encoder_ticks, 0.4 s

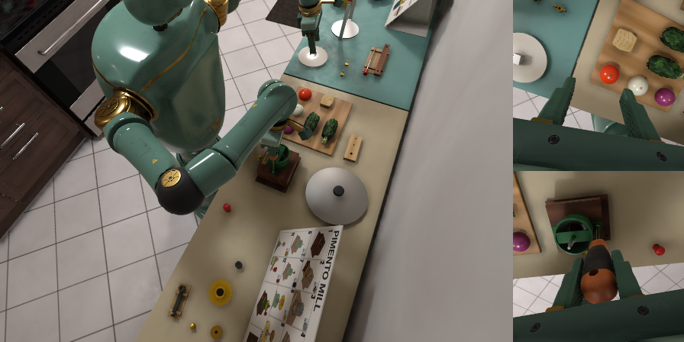R joints 113 29 -95 108 -109 108 38, 419 -92 236, -2 -1 -100, 11 -99 1, 32. L joints 83 79 -60 130 -134 120 16, 389 352 238, 23 3 -97, 15 -99 0, 55. Torso joints 341. Base. Camera 576 -478 940, -22 38 -90, 91 41 -5
3332,2374,962,3279,805,3276,2477,32,2987,2950,1370,3529,525,3418,2234,55,341,0,0,2048

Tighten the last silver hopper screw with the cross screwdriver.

3328,2377,969,3278,803,3285,2548,23,2988,2949,1370,3528,524,3419,2234,55,341,0,0,2048
